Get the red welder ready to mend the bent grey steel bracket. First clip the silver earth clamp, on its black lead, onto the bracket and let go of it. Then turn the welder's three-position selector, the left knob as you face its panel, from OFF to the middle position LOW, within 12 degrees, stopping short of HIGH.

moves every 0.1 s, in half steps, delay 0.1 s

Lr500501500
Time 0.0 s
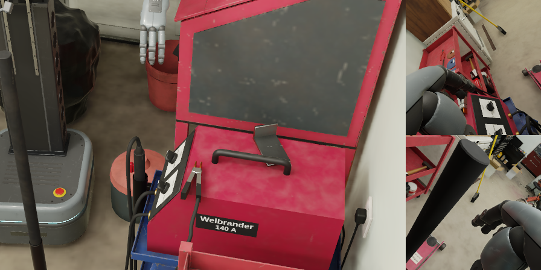C543 R381771569500600500500500400096t517487622i529606624m506607625r482607621e296730622 L482773619500600499499501600096t517513622i529394623m506393625r482393621e484769722

L502500499497498499500t500496501i500504501m500505500r500505500
L506498498495496498500
L514496497490494495500i500504501m500505500r500505500
L521494494483490494500t500495501i500502500m500500501
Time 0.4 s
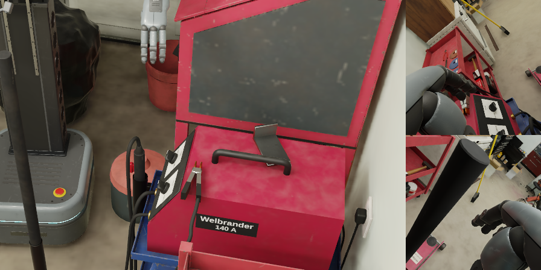C543 R381771569500600500500500400096t517487622i529606624m506607625r482607621e296730622 L483773618502600495497505600094t517509623i529398625m506398625r482398621e483770723

L526496490478484491500t500498501i500502500m500502500
L530496489473482491500
L533494490471482490500
L533494490471480490500
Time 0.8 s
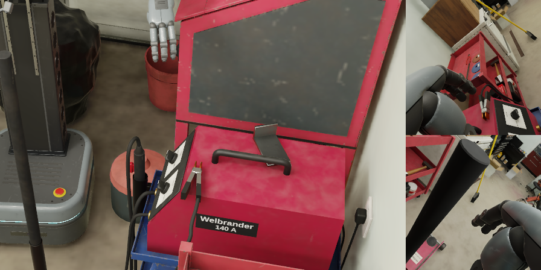C543 R381771569500600500500500400096t517487622i529606624m506607625r482607621e296730622 L490771615510597477485525596091t517507624i528400625m506400625r483400621e478776727

L532496488471478490500
L532496488471478492500
L532496488471480492500
L531498486472478493500
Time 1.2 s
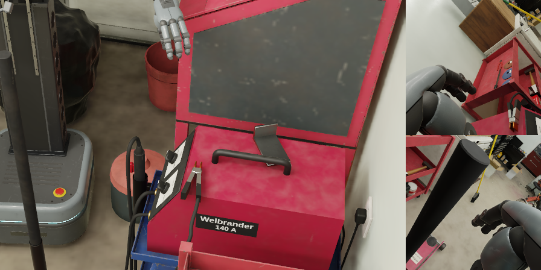C543 R381771569500600500500500400096t517487622i529606624m506607625r482607621e296730622 L498770612521589459473546584090t517507624i528400625m506400625r483400621e471785729

L530498489472476493500
L530498489472476493500
L528500490474474495500
L526500490477472496500
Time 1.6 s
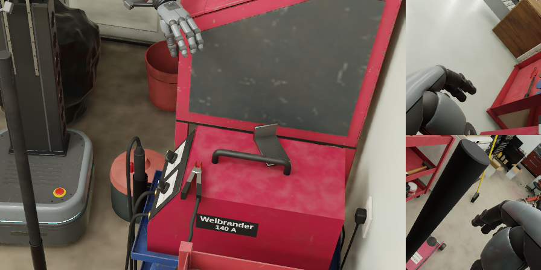C543 R381771569500600500500500400096t517487622i529606624m506607625r482607621e296730622 L505769609534578447460563567090t517507624i528400625m506400625r483400621e460796724

L526500490478470498500
L526500490480470499500
L524502491483468500500
L522502492485466501500
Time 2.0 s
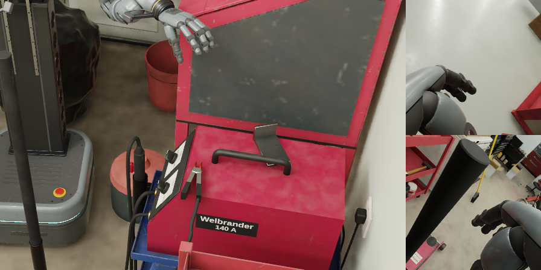C543 R381771569500600500500500400096t517487622i529606624m506607625r482607621e296730622 L511769607545570444449571549090t517507624i528400625m506400625r483400621e451804715

L522502492490466502500
L528500494493464505500
L534500494496464508500
L540500494497464510500
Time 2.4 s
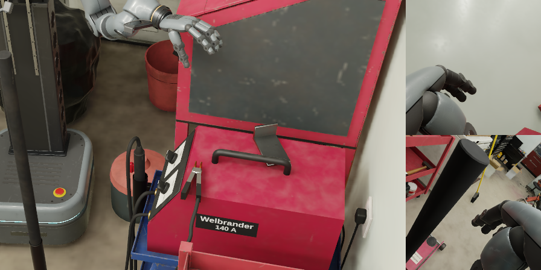C543 R381771569500600500500500400096t517487622i529606624m506607625r482607621e296730622 L517770606556568453436572528090t517507624i528400625m506400625r483400621e441809700

L551496494499466513500e514488429
L561492492502468516500
L570488493501472521500
L576486493500474523500
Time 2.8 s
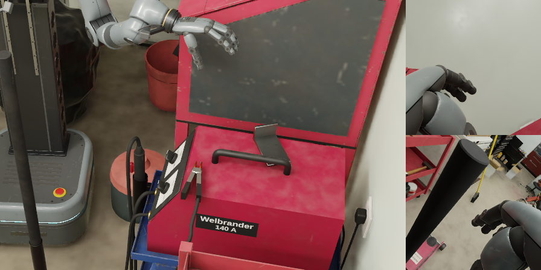C543 R381771569500600500500500400096t517487622i529606624m506607625r482607621e296729622 L529769604558575467424564511090t517507624i528400625m506400625r483400621e443807683

L579484494501474525500
L577484495499474526500
L571484497499476526500
L568486498501476525500
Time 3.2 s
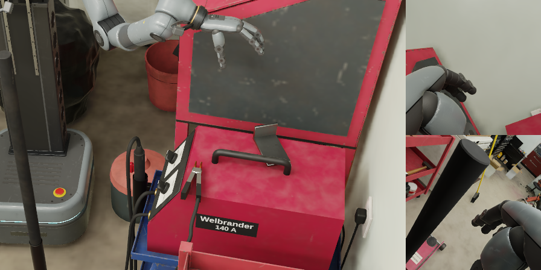C543 R381771569500600500500500400096t517487622i529606624m506607625r482607621e296730622 L547766603545586478411545493090t517507624i528400625m506400625r483400621e455793662

L562486500501474525500
L558486502501472525500
L552488502502474523500
L543490501503478518500
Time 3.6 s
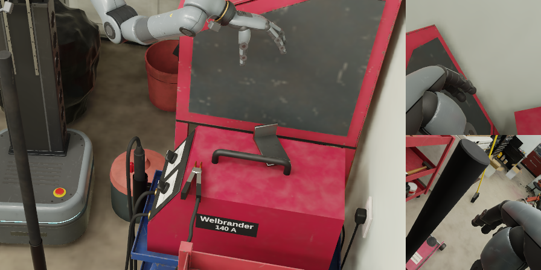C543 R381771569500600500500500400096t517487622i529606624m506607625r482607621e296730622 L559764604531594486407527475090t517507624i528400625m506400625r483400621e463777650

L532492501502484512500
L520494501501490508500
L510496503500494504500
hold
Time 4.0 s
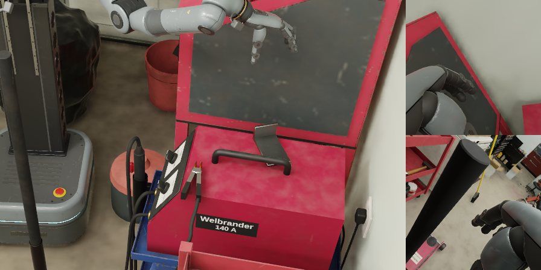C543 R381771569500600500500500400096t517487622i529606624m506607625r482607621e296730622 L564763604525596490408521467090t517507624i528400625m506400625r483400621e467768647

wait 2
L500500500
hold
R498498501e500502500 L500504500e505504502
Re500506500 L500510500e505510502
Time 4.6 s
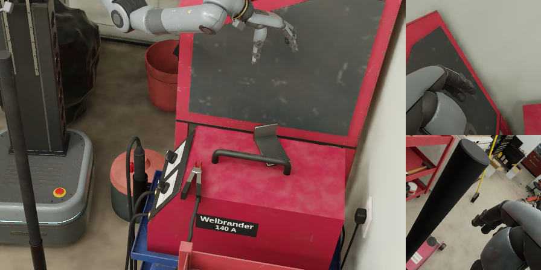C543 R381771569500600500500500400096t517487622i529606624m506607625r482607621e296730622 L564763604525596490408521466090t517507624i528400625m506400625r483400621e467768647

R500498500e500508500 L500516500e503514501
Re503510501 L500518500e502518499
Re503514501 L500522500e502524499
Re503516501 L500526500e502528499
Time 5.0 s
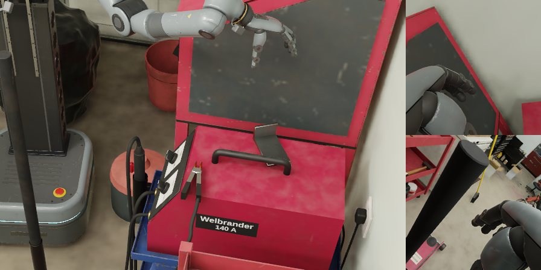C543 R381771569500600500500500400096t517487622i529606624m506607625r482607621e296732622 L564768604525596490408521466090t517507624i528400625m506400625r483400621e468772648

Re503516501 L498530501e500530500
Re503518501 L498534501e500532500
Re504520500 L500538500e500536500
Re505520502 L500540500e500538500
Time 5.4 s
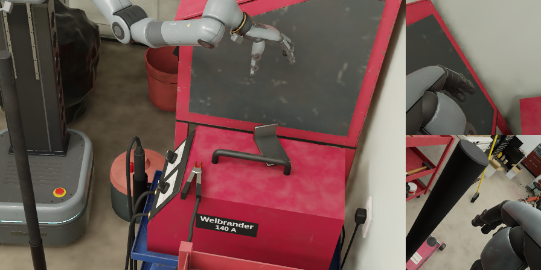C543 R381771569500600500500500400096t517487622i529606624m506607625r482607621e296735622 L564774604525596490408521466090t517507624i528400625m506400625r483400621e468777648

Re505520502 L500540500e500538500
R500498500e505520502 L501542502e500540500
Re505520502 L501544502e500542500
Re507522502 L498540501e500540500
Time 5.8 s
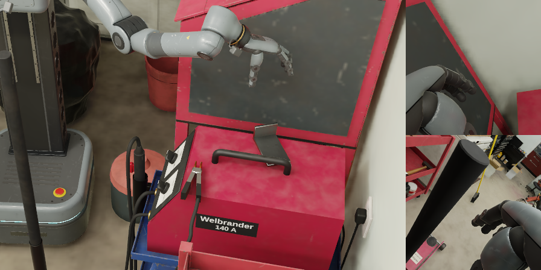C543 R381771569500600500500500400096t517487622i529606624m506607625r482607621e297740623 L564784604525596490408521466090t517507624i528400625m506400625r483400621e468786648

Re505522502 L498536501e500536500
Re505518502 L500534500e502534499
Re508518504 L500534500e502534499
Re508520504 L500536500e502536499
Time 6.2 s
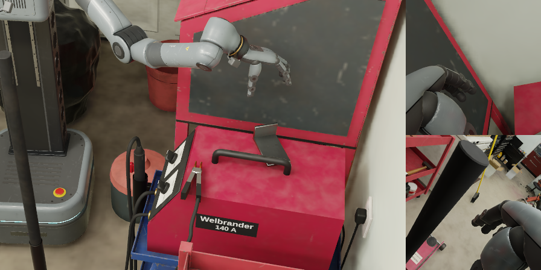C543 R381771569500600500500500400096t517487622i529606624m506607625r482607621e299744623 L564792604525596490408521466090t517507624i528400625m506400625r483400621e467795648

Re508520504 L500536500e502536499
Re508522504 L500534500e501536497
Re510522503 L498530501e501534497
Re508520504 L498526501e501530497
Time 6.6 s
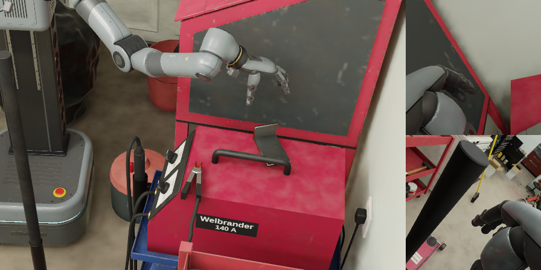C543 R381771569500600500500500400096t517487622i529606624m506607625r482607621e301750624 L564801604525596490408521466090t517507624i528400625m506400625r483400621e468805648

Re506516504 L500522500e501526497
R498500501e505512502 L501520502e502520499
Re503510501 L501514502e502514499
R500502500 L498510501e502510499
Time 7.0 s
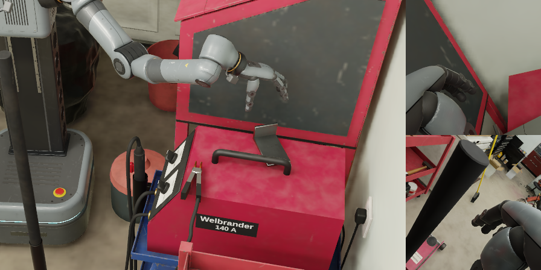C543 R381771569500600500500500400096t517487622i529606624m506607625r482607621e302753625 L564805604525596490408521466090t517507624i528400625m506400625r483400621e468809648

L498506501
hold
hold
L500510500501498502500
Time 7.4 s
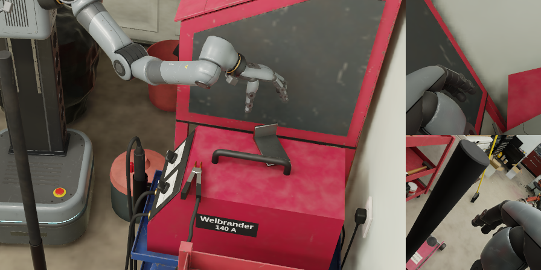C543 R381771569500600500500500400096t517487622i529606624m506607625r482607621e302753625 L564805604525596490408521466090t517507624i528400625m506400625r483400621e468810648

L500520500
L501534497500496500500
L502548499500494500500
L502556499501492502500
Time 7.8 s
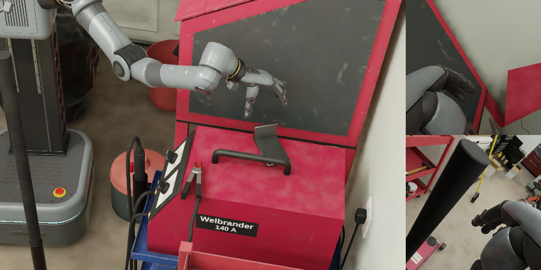C543 R381771569500600500500500400096t517487622i529606624m506607625r482607621e302753625 L564812604525596491409520463090t517507624i528400625m506400625r483400621e467813648

L501562497501492502500
L501556497499494503500
L502546499498496501500
L503534501500498500500
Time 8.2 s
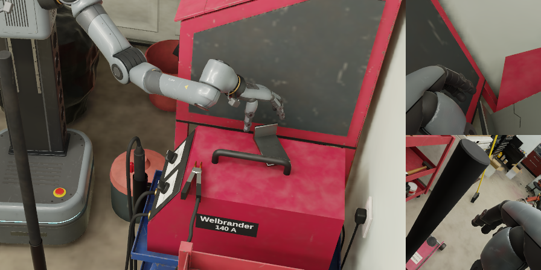C543 R381771569500600500500500400096t517487622i529606624m506607625r482607621e302753625 L565823603524597492411518459090t517507624i528400625m506400625r483400621e466815649

L502526499
L502514499
L500508500
L500504500
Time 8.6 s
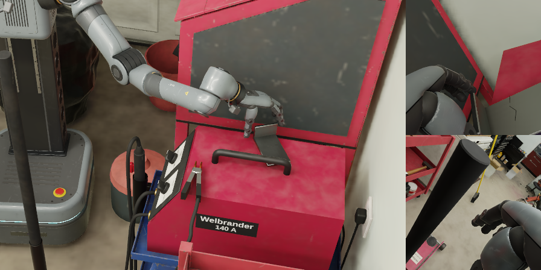C543 R381771569500600500500500400096t517487622i529606624m506607625r482607621e302753625 L565828603524597492411519459090t517507624i528400625m506400625r483400621e465817650

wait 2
Lt500498500i500503500m500503500r500503500
Lt500493500i499509500m500508500r501508500
Lt500489500i499512500m500512500r501512500
Lt500490499i499512500m500512500r501512500
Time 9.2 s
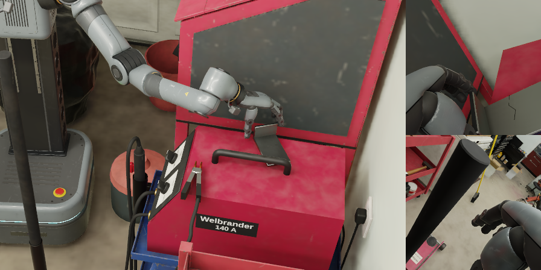C543 R381771569500600500500500400096t517487622i529606624m506607625r482607621e302753625 L565829603524597492411519459080t517502624i528406625m506405625r483405621e466817650

Lt500490499i500499500m500506500r500505500
Lt500496500m500505500r500505500
Lt500494501i500505501m500501500r500505500
Lt501480499i499515500m500505499
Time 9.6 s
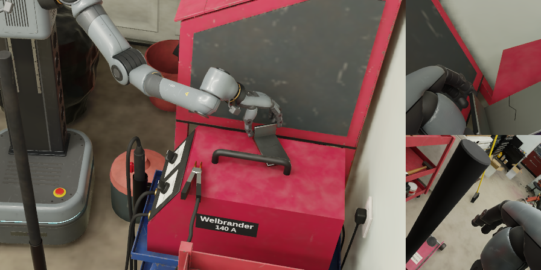C543 R381771569500600500500500400096t517487622i529606624m506607625r482607621e302753625 L565829603524597492411519459066t517494623i528408625m506415625r484415621e465817650

Lt502467495i498523499m500508499r500502500
Lt502463493i498524498m500509498
Lt503464492i498527497m500508499r500501500
Lt504470494i498526498r500504500
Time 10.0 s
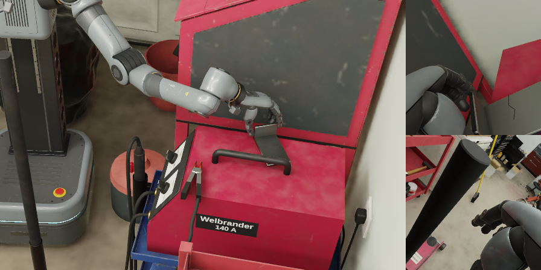C543 R381771569500600500500500400096t517487622i529606624m506607625r482607621e302753625 L565829603523597492411518459058t515489624i528408625m506422623r484418621e466817650

Lt505478497i498523499m500500501
Lt505487499i498519500m500496501
R498498501 Lt505492500i498516500m500495501
hold
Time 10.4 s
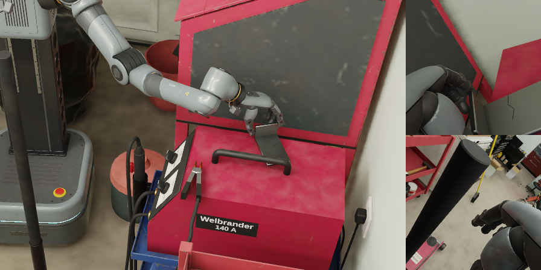C543 R381771569500600500500500400096t517487622i529606624m506607625r482607621e302753625 L565829603523597492411518459056t515488624i528407624m506424624r485421621e466817650

L496498500499502498500t503481498i498521500m500501500
L496498500499506498500t503468494i498527498m500505499
L494498500500512500500t503464492i497529497m500506498
L489498500502518499500t504463492i497531497m500506499r500502500
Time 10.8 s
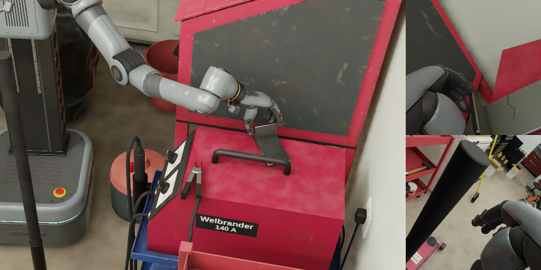C543 R381771569500600500500500400096t517487622i529606624m506607625r482607621e302753625 L565829603524597491410518461057t517490624i528409624m506423624r485421621e465818651

L487498500502524499500t503465492
R498500501 L487498499500528500500t502469493i497530498m500501500
L485498499500528500500t501474495i497528498m500498500
L485498499500528500500t501479497i498525499m500497501
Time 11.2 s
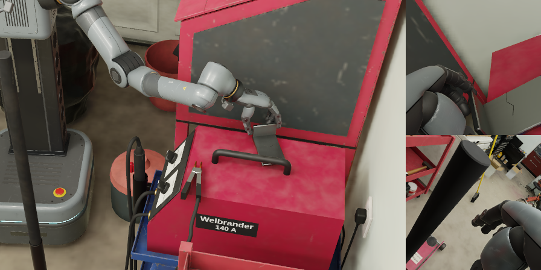C543 R381771569500600500500500400096t517487622i529606624m506607625r482607621e302753625 L563829603522597488405518475053t518487624i528407624m506429623r485423621e464822653

L487498499500526500500t500484498i498524500m500496501
L487498499500522500500t500486498i498522500
L489498498500518500500t499487498i498521500m500497500
L493498498500512500500t501482497i498524499m500499500
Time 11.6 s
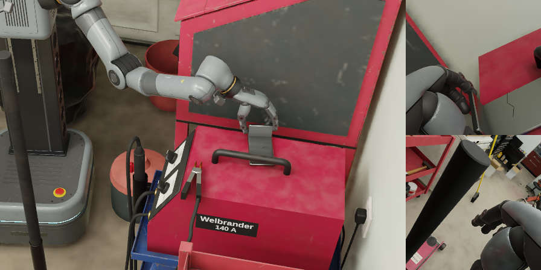C543 R381771569500600500500500400096t517487622i529606624m506607625r482607621e302753625 L561829603519597484402518491056t518488624i528407624m506425623r485423621e462826656

Lt502473496i498527499m500502500
R498500501 Lt502468494i497530498m500505500
Lt502467493i497531497m500504499
Lt502468493i497531497
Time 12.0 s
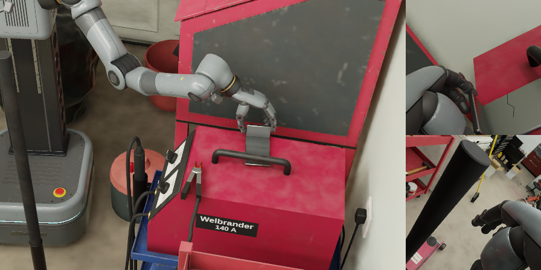C543 R381771569500600500500500400096t517487622i529606624m506607625r482607621e302753625 L560829603518597483402518496055t517488624i528408624m506427623r485423621e462827657

L498498501501502497500t502477497i498522500
L500498500t501492500i499507501m500499501
Lt501501500i500499500m500498501r500499500
Lt500501500i500499500m500497501r500498500
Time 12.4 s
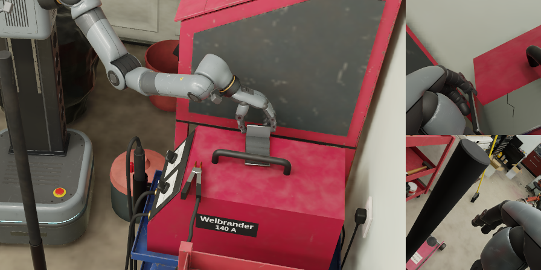C543 R381771569500600500500500400096t517487622i529606624m506607625r482607621e302753625 L560829603519597484402518496055t517489624i528407624m506428623r485423621e462827657

Lt500501500i500499500m500497500r500497500
Lt500502500i500499500m500497500r500497500
L498498501t500506500i500496500m500493500r499493500
Lt500511500i501494501m500482501r499485500
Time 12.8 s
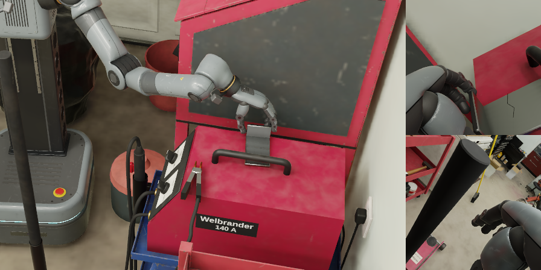C543 R381771569500600500500500400096t517487622i529606624m506607625r482607621e302753625 L560829602519597483402519497061t517491624i528404624m506424624r484420621e462827657

Lt500512500i501490499m500481501r499484500
Lt500508500i500495500
Lt500503500i500501500m500494500
Li500504501
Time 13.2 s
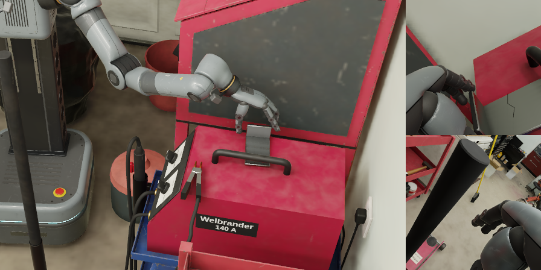C543 R381771569500600500500500400096t517487622i529606624m506607625r482607621e302753625 L560828603519597483402519497088t517504624i529395624m506405625r483404621e462827657

Li500504501
L503498501i500504501m500499500
Li500504500
L503496501i500504500
hold
